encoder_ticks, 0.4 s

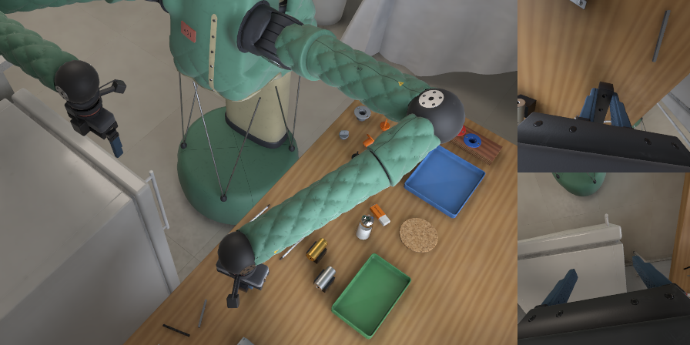R joints 109 21 -85 106 -70 96 -93, 632 93 1037, 0 0 -100, 0 100 0, 100. L joints -32 115 23 108 110 -77 38, 657 536 847, -11 -2 -99, 19 -98 0, 23. Torso joints 466. Camera 1043 844 2092, -44 -31 -84, -58 81 0
3285,2287,1081,3254,1250,3142,989,100,1679,3355,2308,3282,3302,1170,2475,23,466

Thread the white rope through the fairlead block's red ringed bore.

3282,2192,1075,3221,1239,3117,1024,79,1830,3316,2283,3284,3375,1030,2634,0,467
